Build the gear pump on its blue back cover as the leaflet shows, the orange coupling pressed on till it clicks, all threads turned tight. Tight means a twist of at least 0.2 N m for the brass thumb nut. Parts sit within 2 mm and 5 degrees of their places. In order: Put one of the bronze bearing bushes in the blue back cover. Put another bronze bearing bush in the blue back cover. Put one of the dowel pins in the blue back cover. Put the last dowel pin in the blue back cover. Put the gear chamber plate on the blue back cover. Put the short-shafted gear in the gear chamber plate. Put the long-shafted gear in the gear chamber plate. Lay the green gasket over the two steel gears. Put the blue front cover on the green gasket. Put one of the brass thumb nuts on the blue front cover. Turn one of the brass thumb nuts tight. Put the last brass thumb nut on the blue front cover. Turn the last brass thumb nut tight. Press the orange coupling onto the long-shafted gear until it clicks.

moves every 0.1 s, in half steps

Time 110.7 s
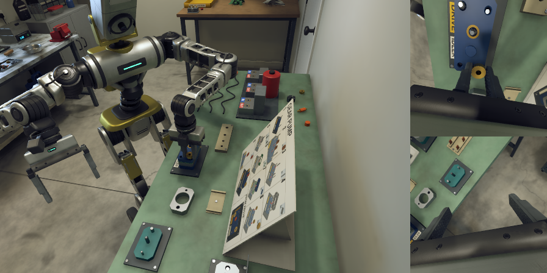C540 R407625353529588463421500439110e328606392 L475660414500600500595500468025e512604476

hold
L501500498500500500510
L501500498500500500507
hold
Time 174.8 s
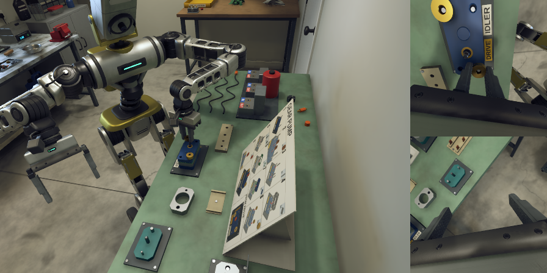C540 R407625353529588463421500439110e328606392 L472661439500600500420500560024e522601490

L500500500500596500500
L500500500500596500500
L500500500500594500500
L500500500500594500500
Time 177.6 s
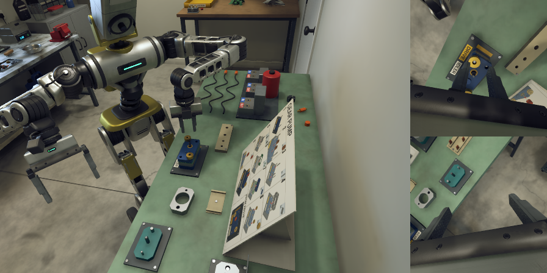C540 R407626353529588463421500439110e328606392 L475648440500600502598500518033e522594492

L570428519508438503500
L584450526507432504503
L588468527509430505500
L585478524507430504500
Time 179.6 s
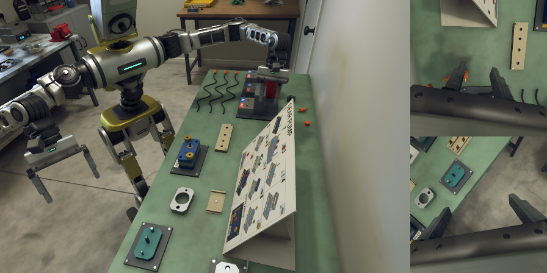C540 R407625353529588463421500439110e328606392 L553635458488595470407500538046e528592538

L573508514493430502500
L575508515494430500503
L577510517492430499500
L580514518490430499500
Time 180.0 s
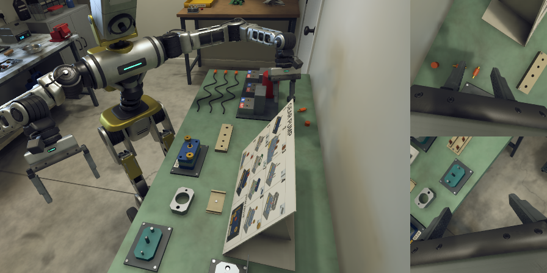C540 R407626353529588463421500439110e328606392 L569638462505593463401500487049e528593542

L582518519492430497500
L582522521493430496500
L582528521493430496500
L583536523493428496500e503502486
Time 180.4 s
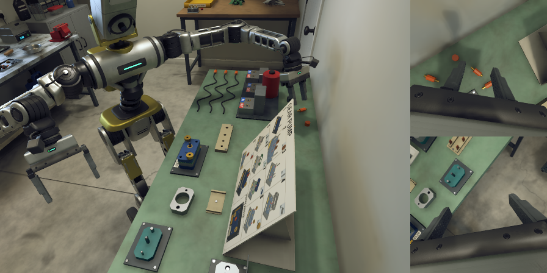C540 R407625353529588463421500439110e328606392 L586643466526590466420500439049e528595542

L583552523494428494500
L577566523494430492500
L559586520496434492500
L541596516496440492500
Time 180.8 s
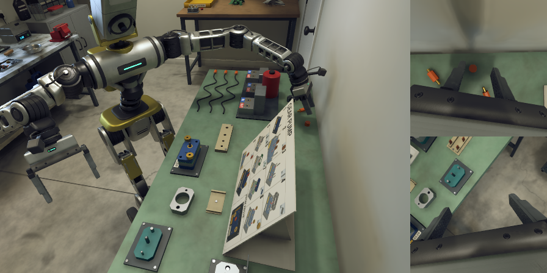C540 R407625353529588463420500439110e328606392 L601658471544588480459500409049e529598536

L522586509497458495500
L507568504499476497500
L500554500
L500546500
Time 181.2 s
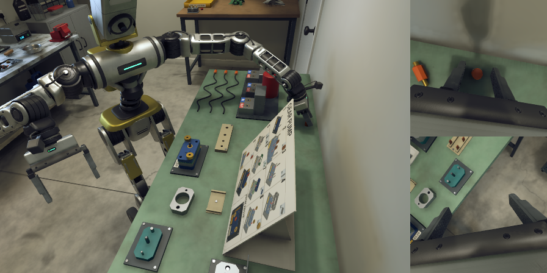C540 R407625353529588463421500439110e328606392 L603672472548587487474500403049e530603530

L500526500
hold
hold
L500500500
L500496500
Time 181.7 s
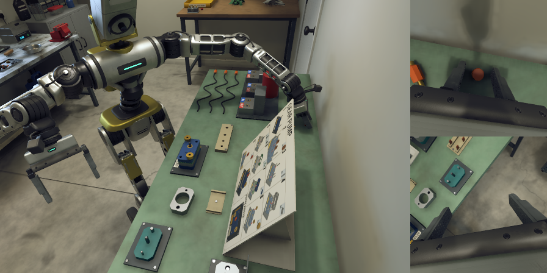C540 R407626353529588463421500439110e328606392 L603674472548587487474500404049e530605529

L500472500
L495442503
L470422507
Re500502500 L448418512e493460559
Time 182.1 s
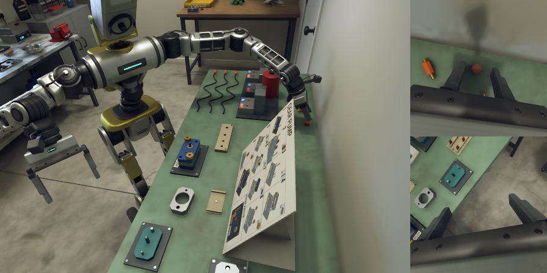C540 R407626353529588463421500439110e328606392 L599662473548586487474500404049e529601534

L444432515
L453452514
L472476508
L491492503
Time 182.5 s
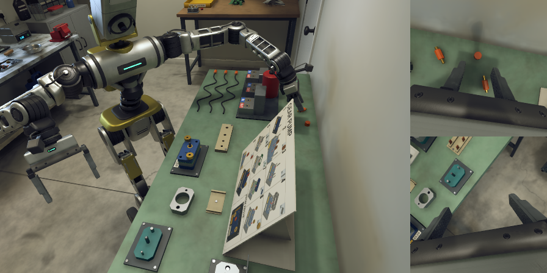C540 R407626353529588463421500439110e328606392 L591653475549586487474500404049e528596544

hold
hold
hold
L516520497500500500505
L532540492500500500515
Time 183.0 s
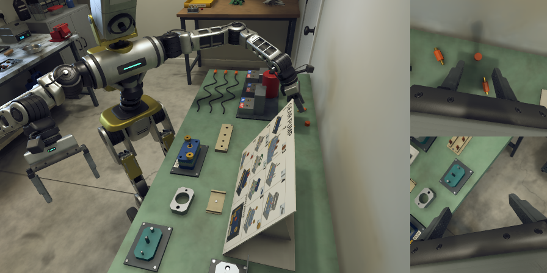C540 R407625353529588463421500439110e328606392 L593656475548587487474500403064e528596543

L546560488
L549566487
L535560491
L516550497
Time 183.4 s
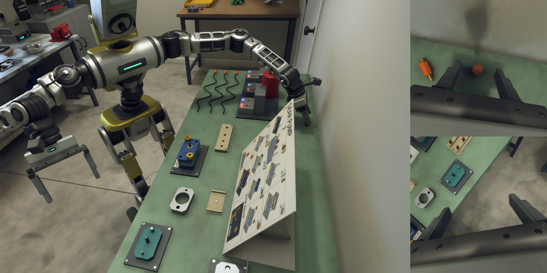C540 R407626353529588463421500439110e328606392 L601669472548587487474500403064e529601533

L504542499
L500536500
L500520500
hold
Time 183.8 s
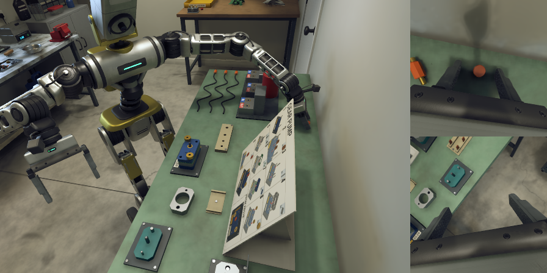C540 R407626353529588463421500439110e328606392 L601675473548587487474500404064e530604531

hold
L500500500500500500460
L500500500500498500460
L500500500500498500460
L500500500500500500485
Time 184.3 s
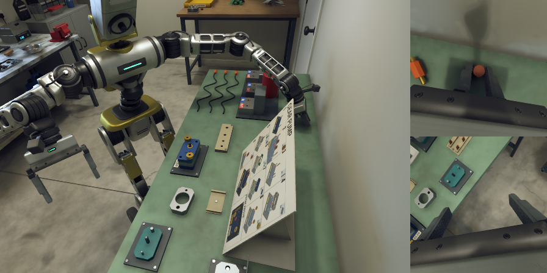C540 R407626353529588463420500439110e328606392 L601675473548587487475500403024e530604531

hold
L500500500
L500496500
L498472499500504500500
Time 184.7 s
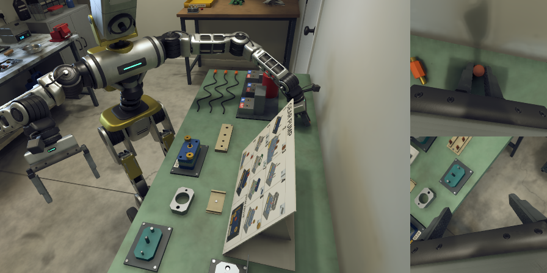C540 R407626353529588463421500439110e328606392 L601674473548587487474500403021e530604531

L493444496500508500500
L472420489500516500500
Re500502500 L446410478500524500500e494462544
L417420470500532500500e489466551
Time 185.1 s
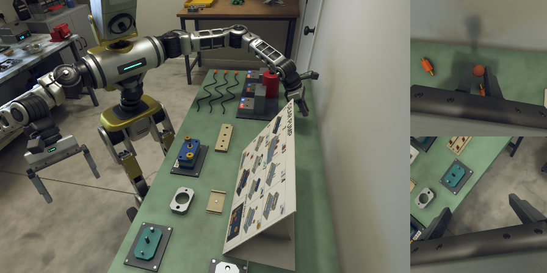C540 R407625353529588463420500439110e328606392 L593657469547586480461500408021e529598538

Re497494501 L394442463502538501500e487478546
L383460459502544501500
L378470455499548502500
L374480454499550502500
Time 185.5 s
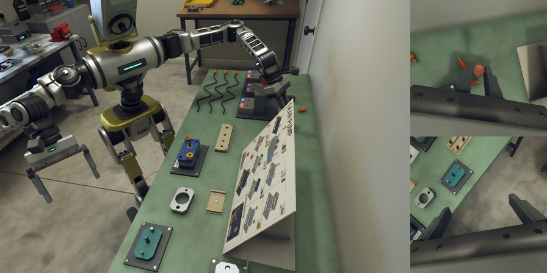C540 R407625353529588463421500439110e328606392 L569648460538586467434500425021e527595547

L370486453501552503500
L370490454502554501500
L370494454500556500500e501494496
L370496454499556502500e504490489
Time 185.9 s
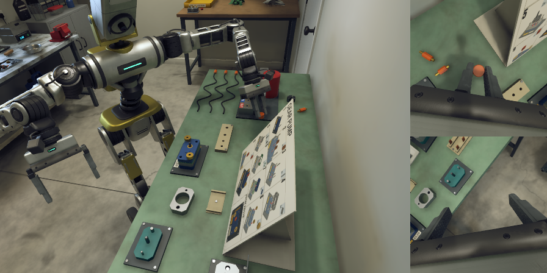C540 R407625353529588463421500439110e328605392 L542646451523586455410501456021e526595548

L368496454499554502500e507488473
L369498456499554502500
L370500459500552500500
L370502459500550500500
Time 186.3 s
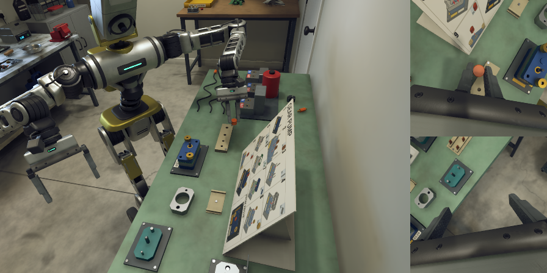C540 R407625353529588463420500439110e328606392 L514646442504587450400501494021e528593541

L370504459499548502500
L370504459501544503500
L374508460502540501500e504488411
L384514463500534500500
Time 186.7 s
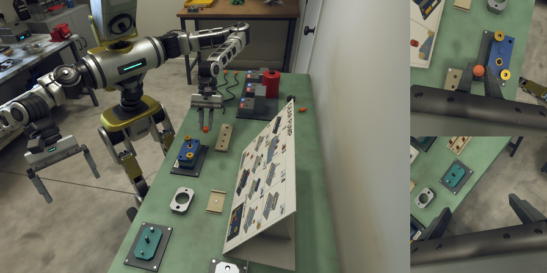C540 R407625353529588463420500439110e328606392 L487647433488587452403501525021e530592524

L399520468497526501500
L431530479499516502500
L464532488500510500500
L487522496
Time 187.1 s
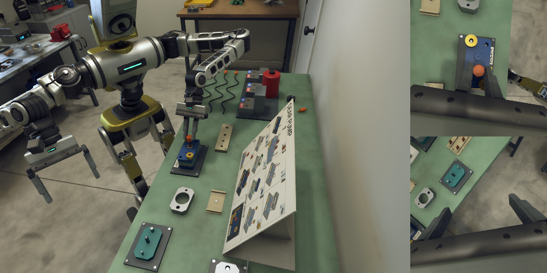C540 R407626353529588463421500439110e328606392 L474653429482587454407500536021e529594511

hold
hold
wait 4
L503500499
hold
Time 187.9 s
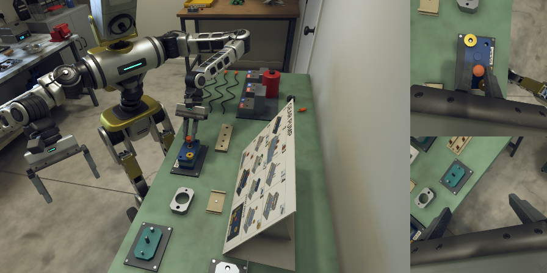C540 R407626353529588463421500439110e328606392 L474653429483587453407500536021e528594510

hold
hold
L499506502
L499510502
L500510500
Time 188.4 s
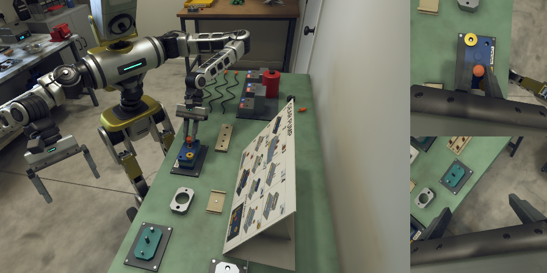C540 R407626353529588463421500439110e328606392 L474655429483587453407500536021e529595510

L500510500
L498510499
L498512499
L500514500
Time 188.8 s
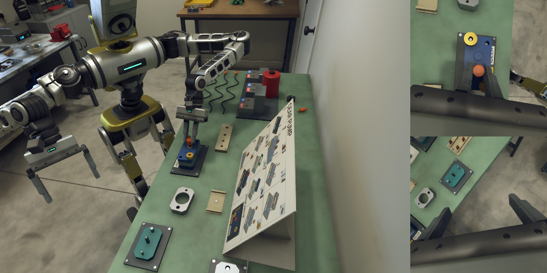C540 R407625353529588463421500439110e328606392 L474656429483587453407501536021e529596510

L502516501
L502520501
L502524501
L502526501
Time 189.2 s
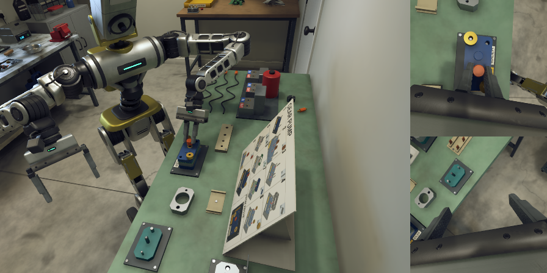C540 R407625353529588463421500439110e328606392 L474657429482586452407501536021e529597510

L502530501
L502534501
L502534501e499508491
hold
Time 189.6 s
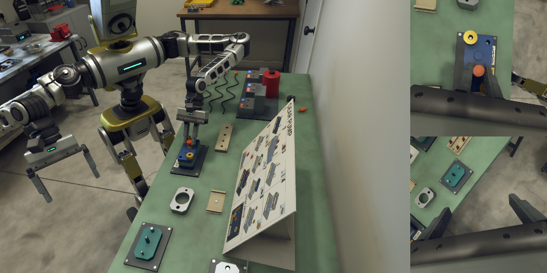C540 R407625354529588463421500439110e328606392 L474658429482585451407501536021e529598510

hold
hold
hold
L501522503
L501514503
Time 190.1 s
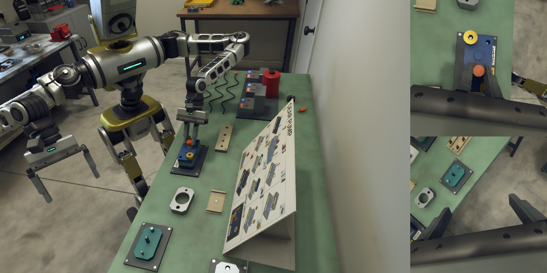C540 R407625353529588463420500439110e327606392 L474658429482585451407501536021e529597510

L501508503
L501500503
L501496503
L502492501
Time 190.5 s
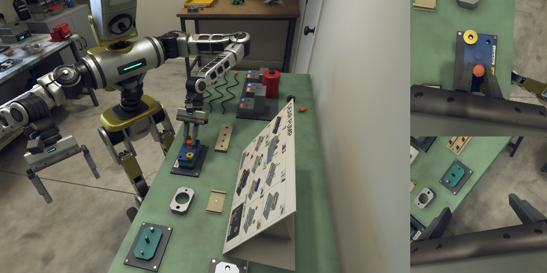C540 R407626353529588463420500439110e328606392 L474658429482586453407500536021e529597510

hold
hold
L501500503
L501502503500500500510
L501504503500500500507
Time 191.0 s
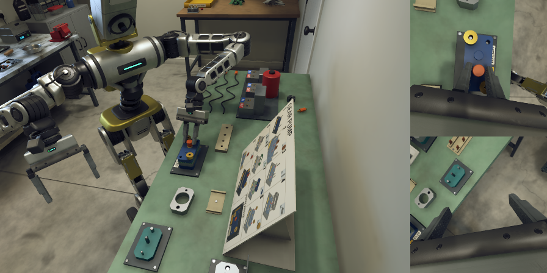C540 R407625353529588463421500439110e328606392 L474658429482586453407500536031e529597510

hold
hold
L500496500
L504474501500496500500
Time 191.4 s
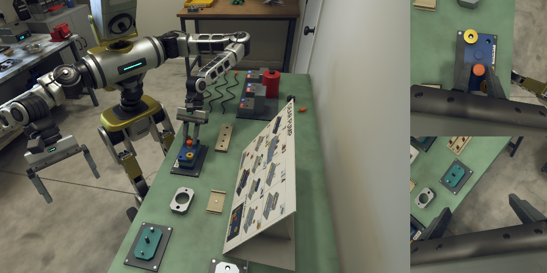C540 R407625353529588463421500439110e328606392 L474658429482587453407500536028e529597510

L513448506500492500519
L539434521500480500500
L569430540502468501536e503460573
L592434554502458501500
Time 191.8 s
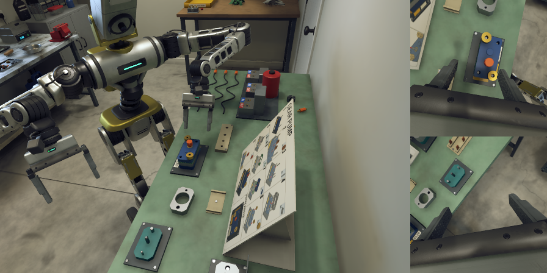C540 R407626353529588463421500439110e328606392 L485643435491587451402500519079e529591519

L602440559503452499503
L604448562503452499500
L599452558502456501500
L579462547502468501500
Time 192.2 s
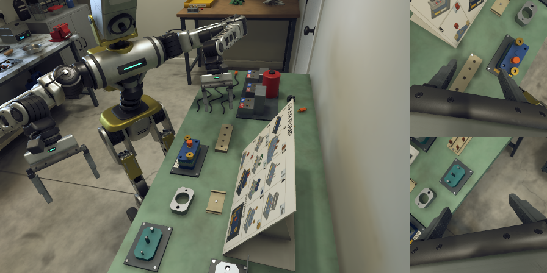C540 R407625353529588463421500439110e327606392 L506632448507587451401500486080e528589540

L558474534503482499500
L532488517501492498500
L511496506
L500500500
hold
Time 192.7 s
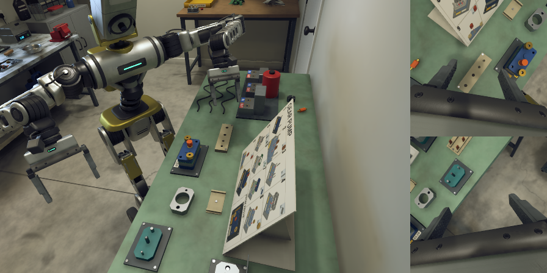C540 R407626353529588463420500439110e328606392 L511630451510587452402500480080e526589546

hold
hold
hold
L498502499
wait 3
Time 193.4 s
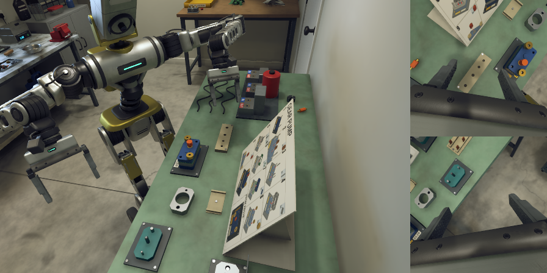C540 R407625353529588463421500439110e328606392 L511630451510587452402500480080e526589546

hold
hold
hold
hold
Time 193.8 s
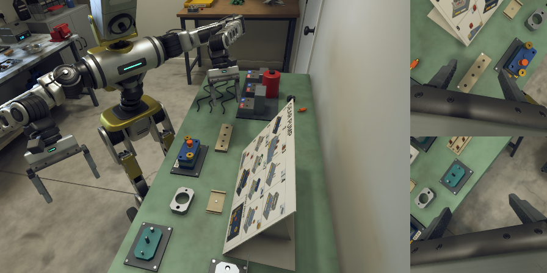C540 R407625353529588463421500439110e328606392 L511630451510587452402500480080e526589546

done
